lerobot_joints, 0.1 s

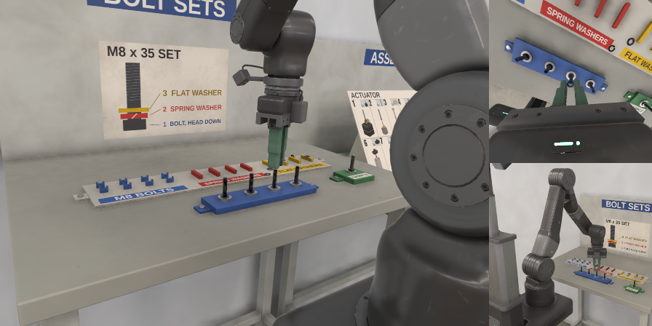R joints 4 31 106 0 43 145, 444 -93 932, 0 0 -100, 50 -86 0, 14. Torso joints 476. Base. Camera -58 319 1116, 79 -54 -29, -55 -84 6
{"j1.pos": 4.2, "j2.pos": 30.8, "j3.pos": 105.7, "j4.pos": 0.4, "j5.pos": 43.3, "j6.pos": 145.2, "grip.pos": 13, "t1.pos": 475.8, "forward.pos": 0.0, "left.pos": 0.0, "turn_left.pos": 0.0}

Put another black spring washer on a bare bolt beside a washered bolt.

{"j1.pos": 4.2, "j2.pos": 31.1, "j3.pos": 105.7, "j4.pos": 0.4, "j5.pos": 42.9, "j6.pos": 145.2, "grip.pos": 0, "t1.pos": 475.7, "forward.pos": 0.0, "left.pos": 0.0, "turn_left.pos": 0.0}
